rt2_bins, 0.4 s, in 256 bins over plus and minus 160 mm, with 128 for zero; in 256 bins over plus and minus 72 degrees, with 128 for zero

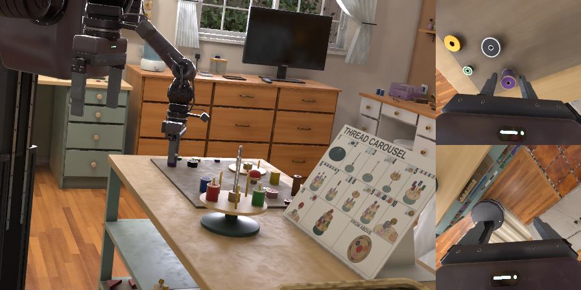R 367 -353 340, -1 0 -100, 0 -100 0, 110. L 180 511 40, 0 0 -100, 20 -98 0, 48. Base. Camera 914 -1335 542, -30 93 -22, 94 33 13

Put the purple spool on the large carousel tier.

0 128 128 128 128 128 128 0 128 128 123 127 128 128 242 128 128 128
